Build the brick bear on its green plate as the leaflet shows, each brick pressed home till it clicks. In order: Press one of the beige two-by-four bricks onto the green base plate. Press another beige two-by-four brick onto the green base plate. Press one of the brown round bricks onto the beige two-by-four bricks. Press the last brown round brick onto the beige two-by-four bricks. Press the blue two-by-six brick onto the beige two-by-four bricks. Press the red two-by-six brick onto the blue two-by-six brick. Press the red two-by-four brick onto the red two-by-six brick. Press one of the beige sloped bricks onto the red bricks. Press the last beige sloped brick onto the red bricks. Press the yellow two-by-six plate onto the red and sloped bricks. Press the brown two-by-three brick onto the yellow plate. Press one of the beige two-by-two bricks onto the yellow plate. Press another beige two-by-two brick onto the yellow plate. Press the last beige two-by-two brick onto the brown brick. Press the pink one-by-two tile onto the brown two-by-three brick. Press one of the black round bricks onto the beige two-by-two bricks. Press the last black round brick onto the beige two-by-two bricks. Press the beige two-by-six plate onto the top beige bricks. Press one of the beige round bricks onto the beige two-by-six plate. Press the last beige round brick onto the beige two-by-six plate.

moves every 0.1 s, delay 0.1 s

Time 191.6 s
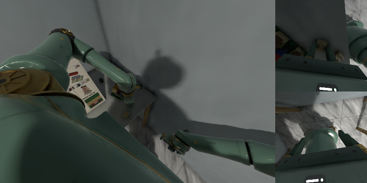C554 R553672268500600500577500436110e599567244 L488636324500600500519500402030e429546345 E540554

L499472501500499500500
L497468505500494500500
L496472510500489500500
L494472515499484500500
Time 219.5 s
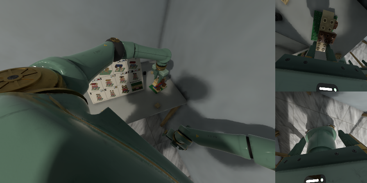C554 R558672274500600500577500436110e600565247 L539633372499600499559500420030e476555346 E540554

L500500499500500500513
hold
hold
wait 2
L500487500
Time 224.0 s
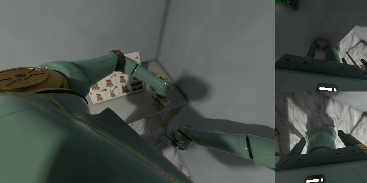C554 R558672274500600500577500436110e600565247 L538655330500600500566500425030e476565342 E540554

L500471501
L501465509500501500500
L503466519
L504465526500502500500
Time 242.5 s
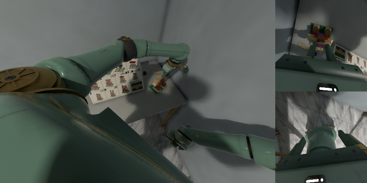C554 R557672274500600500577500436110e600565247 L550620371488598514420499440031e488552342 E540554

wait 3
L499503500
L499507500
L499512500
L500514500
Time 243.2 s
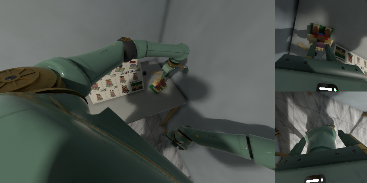C554 R558672274500600500577500436110e600565247 L549621371488598514420499440031e489552342 E540554

L499512500
L498507501500501499500
L499505501
L499504500500500500500
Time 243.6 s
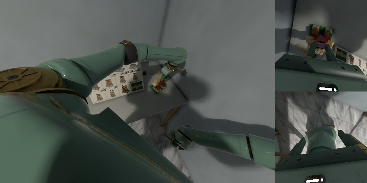C554 R557672274500600500577500436110e600565247 L549626371488598514420499440031e489555341 E540554

L500503500
L500503499
L500502499
L500501500
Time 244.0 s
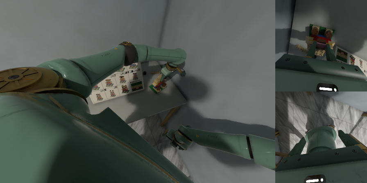C554 R557672274500600500577500436110e600565247 L549628372488598514420499440031e489556340 E540554

L500503500
L499505500
L499506500
hold
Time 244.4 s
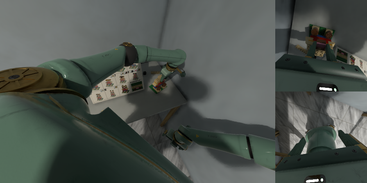C554 R558672274500600500577500436110e600565247 L549629372488598514420499440031e490556340 E540554

L499503500
L499501500
hold
hold
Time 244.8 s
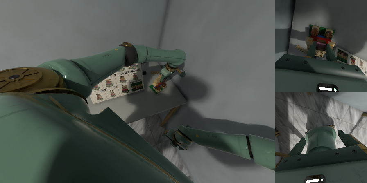C554 R558672274500600500577500436110e600565247 L549629372489598514420500440031e489556340 E540554

L500500500500500500515
L500500500500500500507
hold
hold
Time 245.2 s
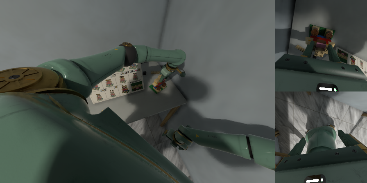C554 R557672274500600500577500436110e600565247 L549629372489598514420500440044e489557340 E540554

hold
hold
hold
L500489499
L497480499
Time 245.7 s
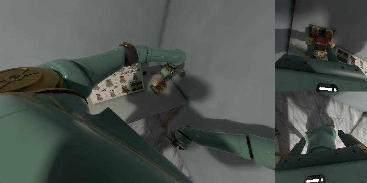C554 R558672274500600500577500436110e600565247 L549629372489598514420499440038e489557340 E540554

L487475499499500499500
L474477498497500498500e466484517
L464477497496500498500
L459478496496500498500
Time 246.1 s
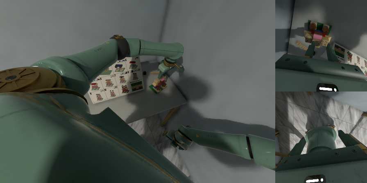C554 R558672274500600500577500436110e600565247 L542619371491599512420500440038e481552345 E540554

L456481496496500498500
L454485496496500498500
L452492496496500498500
L450499496495500498500
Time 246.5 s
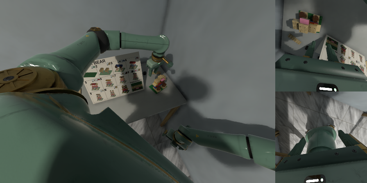C554 R558672274500600500577500436110e600565247 L524612370495600508420500441038e460547350 E540554

L451504496495500498500
L452506496496500498500
L459506496496500498500
L468505497
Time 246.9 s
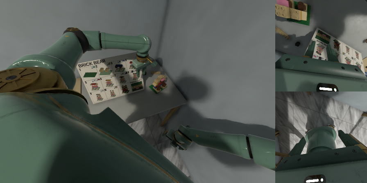C554 R558672274500600500577500436110e600565247 L505614368498600503420500441038e439546349 E540554

L478504497498500499500
L486503498
L492501499499500500500
L496500500
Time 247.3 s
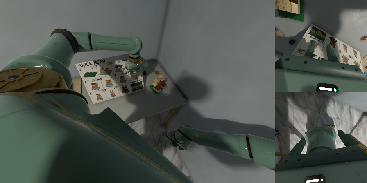C554 R558672274500600500577500436110e600565247 L496615367500600500419500441038e429546346 E540554

hold
hold
B501500499
B503502493
B508505483
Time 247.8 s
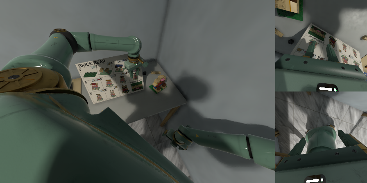C554 R558672274500600500577500436110e600565247 L496615367500600500420500441038e429546346 E540554

B514509471
B519511460
B523513452
B525515448
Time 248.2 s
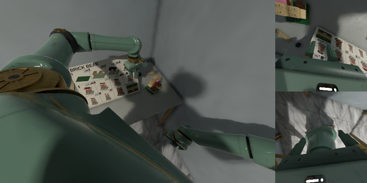C554 R558672274500600500577500436110e601565247 L496615367500600500420500441038e431546348 E540554

L500500499 B525515447
B524514450
B521512456
B516510466
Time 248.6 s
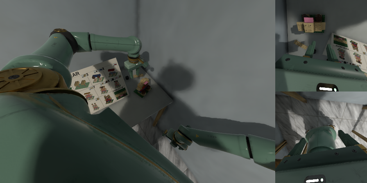C554 R558672274500600500577500436110e601565246 L496615367500600500420500441038e431546348 E540554

B511507477
hold
hold
hold
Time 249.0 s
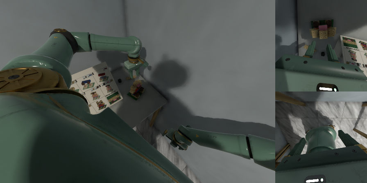C554 R558672274500600500577500436110e600565247 L496616367499600500420499441038e428546345 E540554

hold
hold
L496503503500496501513
L491505506500491502500
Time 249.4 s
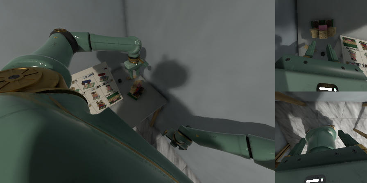C554 R558672274500600500577500436110e600565247 L496615367500600500420500441038e428546345 E540554

L486508509499486504500
L484511511499483505500
L483512512500482505500
L482512512501483505500
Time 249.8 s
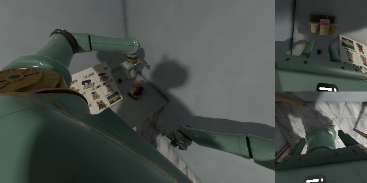C554 R558672274500600500577500436110e600565247 L491619371495600498432495427051e428547345 E540554

L482512511501482505500
L483513511501482505500
L484513511501483505500
L483512512501483506500
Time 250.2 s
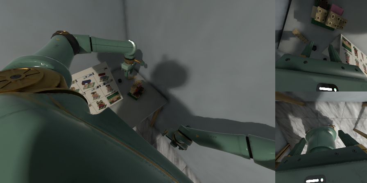C554 R558672274500600500577500436110e600565247 L483624376488599497453492412051e429548345 E540554

L483512511502482506500
L484513511502482505500
L484514511503483505500
L484514511503483506500
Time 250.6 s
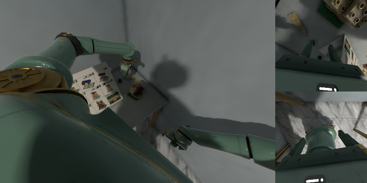C554 R558672274500600500577500436110e600565247 L477629380482598495475491404051e431550346 E540554

L484514511503483506500
L484514511503483506500
L484514511504483506500
L484514510504483506500
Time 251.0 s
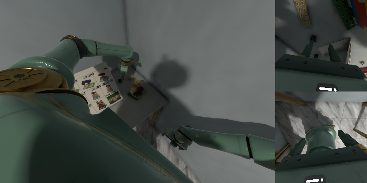C554 R558672274500600500577500436110e600565247 L471635385475597493500493400051e434553346 E540554

L484514510504483506500
L485515510504484506500
L488513509504486505500
L491510507504489504500
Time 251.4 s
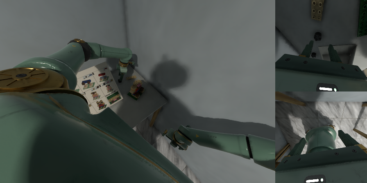C554 R558672274500600500577500436110e600565247 L463642390468594491528500404051e439556346 E540554

L493506504503492503500
L495503502502495502500
L497501501
L499501501
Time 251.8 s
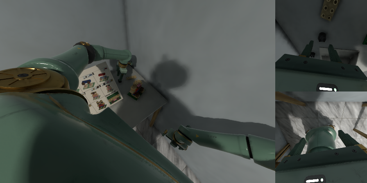C554 R558672274500600500577500436110e600565247 L460646392465593490540505409051e442559346 E540554

hold
hold
hold
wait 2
L501507500
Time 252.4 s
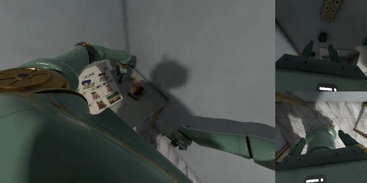C554 R558672274500600500577500436110e600565247 L460646392465593490540506409051e442559346 E540554

L501514500
L501517499
L500515499501501500500
L500511499
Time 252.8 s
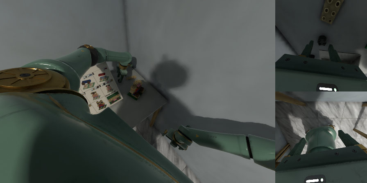C554 R558672274500600500577500436110e600565247 L460651392465593490540505409051e445562346 E540554

L500506500
L501502500500500500500
hold
hold
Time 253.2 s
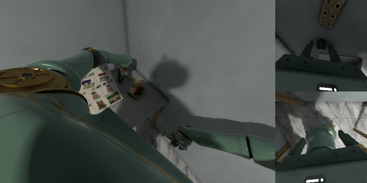C554 R558672274500600500577500436110e600565247 L460654392465593491540506408051e447564345 E540554

L499499500500500500460
L499499500500500500460
L500500500500500500460
hold
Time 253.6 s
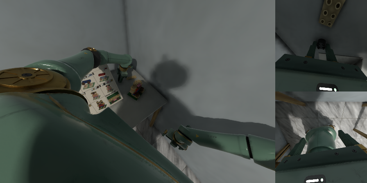C554 R558672274500600500577500436110e600565247 L460654392465593491540506408031e447564345 E540554

hold
hold
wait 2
L500485499e492487504
L501471498
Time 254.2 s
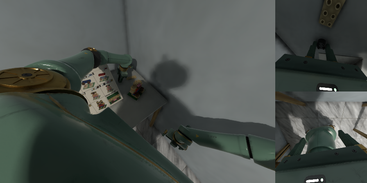C554 R558672274500600500577500436110e600565247 L460654392464593491540506408030e447564345 E540554

L506462492500498500500
L512463484500495500500
L518460479499494500500
L520457476499493501500
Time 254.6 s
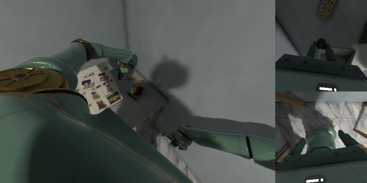C554 R558672274500600500577500436110e600565247 L462643390465593491541507409030e439555347 E540554

L522456475499493501500
L524457473499493500500
L526462469499493500500
L529469466499493500500
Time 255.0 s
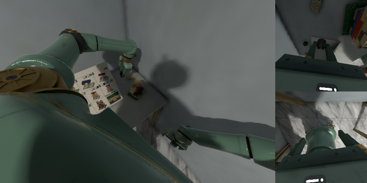C554 R558672274500600500577500436110e600565247 L472623379466593488551507414030e435546348 E540554

L533482462499493501500
L535494461499494501500
L531502465499495500500
L524505472499495500500
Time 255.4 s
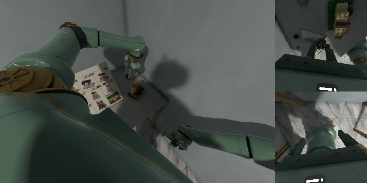C554 R558672274500600500577500436110e600565247 L485615364467593484558507419030e439542349 E540554

L516505481499496500500e512499502
L510503487
L506501493500499499500
L503500497
